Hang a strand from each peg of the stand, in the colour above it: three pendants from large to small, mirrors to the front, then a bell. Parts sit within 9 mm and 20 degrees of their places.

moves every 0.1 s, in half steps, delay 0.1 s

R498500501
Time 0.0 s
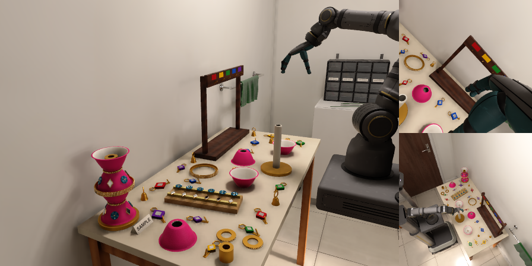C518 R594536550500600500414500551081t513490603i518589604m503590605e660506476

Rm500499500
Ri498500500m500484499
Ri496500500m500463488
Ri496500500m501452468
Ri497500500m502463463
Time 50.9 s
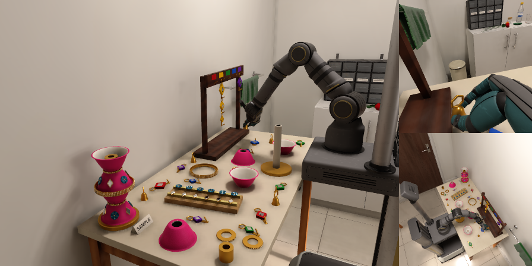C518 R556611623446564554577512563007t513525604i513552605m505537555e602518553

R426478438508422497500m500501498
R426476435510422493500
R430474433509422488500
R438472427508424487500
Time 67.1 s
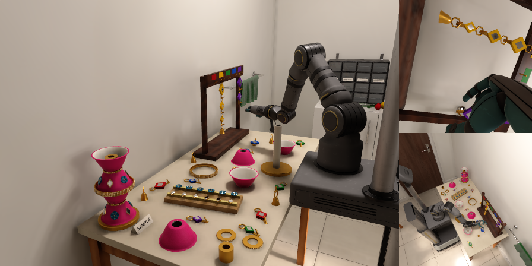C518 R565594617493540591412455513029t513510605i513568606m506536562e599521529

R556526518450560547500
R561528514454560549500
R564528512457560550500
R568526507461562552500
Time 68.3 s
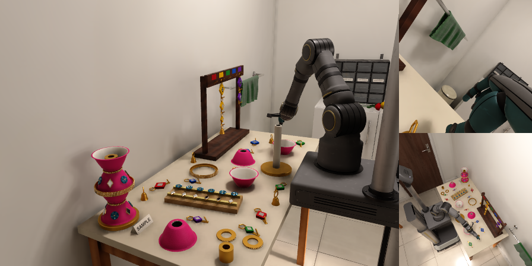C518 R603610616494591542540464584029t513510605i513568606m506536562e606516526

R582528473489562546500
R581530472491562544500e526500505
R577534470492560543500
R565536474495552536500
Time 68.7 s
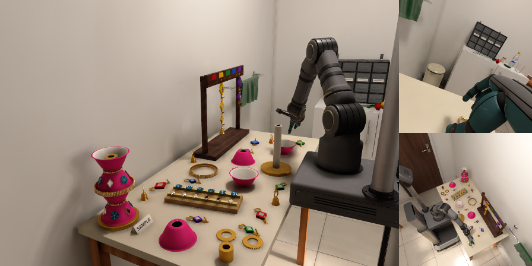C518 R616615612485590540572483567029t513510605i513568606m506536562e608516526

R549536478497542530500
R528526487
R511512494500512507500
hold
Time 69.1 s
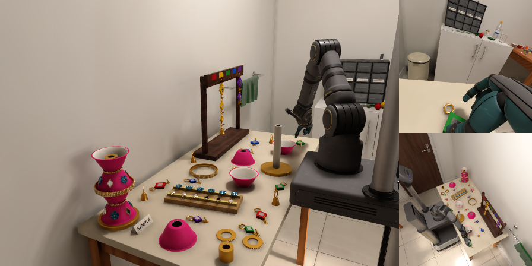C518 R624620608480588543587497548029t513510605i513568606m506536562e612517528

hold
hold
R499522498497500500500
R496544495
R496552495
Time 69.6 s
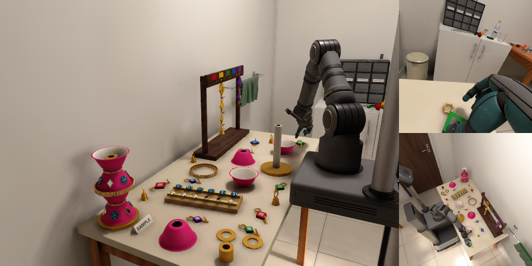C518 R624621608480588543588497547029t513510605i513568606m506536562e612518529

R496542498t500504500i500498500
R497524500t500507500i500495500
R500512500
Rt500505500i500495500
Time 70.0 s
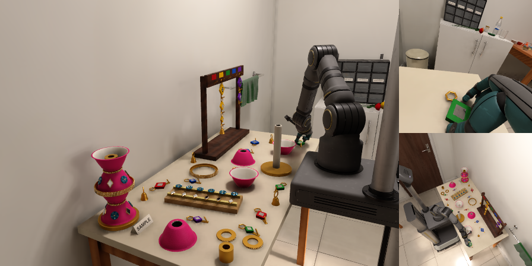C518 R623629607480588542588498547026t513513605i513566606m506536562e612523533

Rt499505500i499494500
Ri500494500
Rt499506500i500493500
Rt499503499i501496499
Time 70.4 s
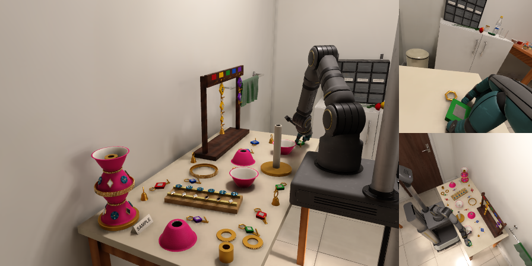C518 R623629607479588542588498547021t514515605i513560606m506536562e612523533

Rt499508498i501493498m500500499
Rt499513497i501490497m500500497
R498500501500500497500t499514497i501489497
R498488501504502495500t499513498m500500497
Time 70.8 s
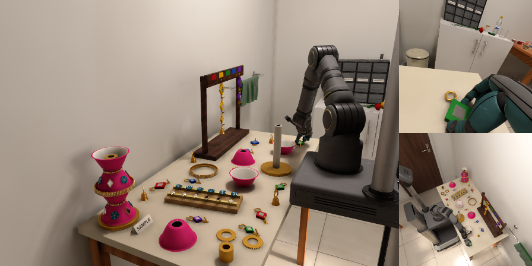C518 R623629607479588542588498547020t514515604i513558605m506537560e612523533

R496470501511504492500m500500497
R481448504526506488500t500511498i501491498
R460434510541506484500t501507499i501494499m500500497
R430422520555502484500t501506499i501495499
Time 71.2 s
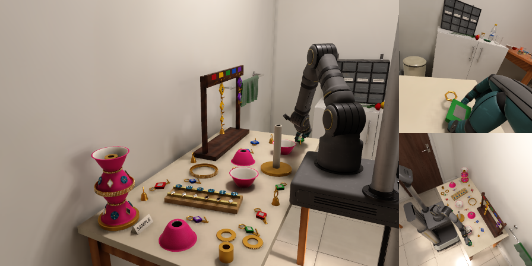C518 R621622608487583554589486544019t513516604i513559605m506537557e610520531

R403414528569494486500t501507499i501494499m500501498
R386414531577482492500t501508499i501493499
R376416531578470501500t501510499i501491498m500501499e460530517
R373420527576460508500i501490498m500500499e468534521
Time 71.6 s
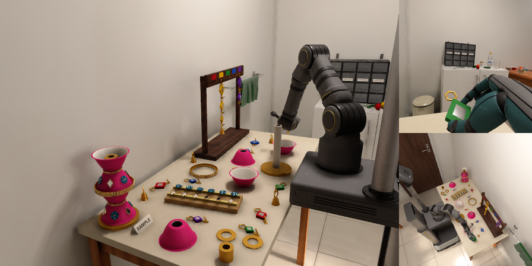C518 R606608613487559580585465539020t514516604i513559606m506537555e603521531

R374420522572450513500t500511498i501489497m500500498
R375420513569442516500t500512498i501488497
R378416504566436518500
R382412496561432522500t501512498
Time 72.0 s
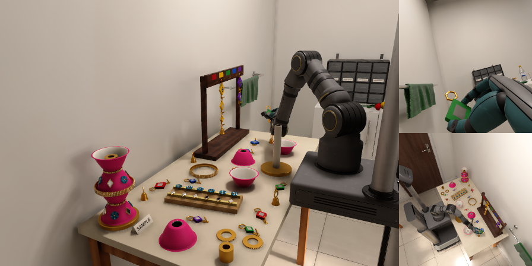C518 R583593617459520589575453546019t514516605i512559605m506538553e598527534

R388408487557430522500
R394404482552426523500
R397402480547424522500
R400400480541426522500
